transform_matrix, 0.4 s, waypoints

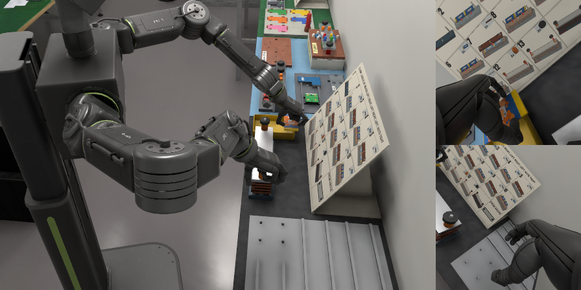R 441 -229 188, 0 0 -100, 100 -5 0, 55, tips 12 5 104, 20 73 106, 5 73 105, -9 34 55, -18 33 50. L 649 142 52, 0 0 -100, -96 28 0, 27, tips 13 -13 91, 14 -67 92, 5 -38 53, -8 -35 48, -18 -34 43. Base. Camera 205 -932 899, 14 76 -63, 98 -18 -1
right matrix: 0.050 0.999 -0.002 0.441 0.999 -0.050 0.001 -0.229 0.001 -0.002 -1.000 0.188; gripper: 0.055; thumb: 0.012 0.005 0.104; index: 0.020 0.073 0.106; middle: 0.005 0.073 0.105; ring: -0.009 0.034 0.055; little: -0.018 0.033 0.050
left matrix: -0.279 -0.960 0.004 0.649 -0.960 0.279 0.002 0.142 -0.003 -0.003 -1.000 0.052; gripper: 0.027; thumb: 0.013 -0.013 0.091; index: 0.014 -0.067 0.092; middle: 0.005 -0.038 0.053; ring: -0.008 -0.035 0.048; little: -0.018 -0.034 0.043
base: 0.000 0.000 0.000

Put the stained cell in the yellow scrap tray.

right matrix: 0.061 0.998 -0.002 0.441 0.998 -0.061 0.002 -0.229 0.001 -0.002 -1.000 0.189; gripper: 0.056
left matrix: -0.266 -0.964 0.003 0.603 -0.964 0.266 0.001 0.184 -0.002 -0.002 -1.000 0.051; gripper: 0.013; thumb: 0.014 -0.025 0.088; index: 0.015 -0.054 0.087; ring: -0.008 -0.035 0.047
base: 0.000 0.000 -0.001
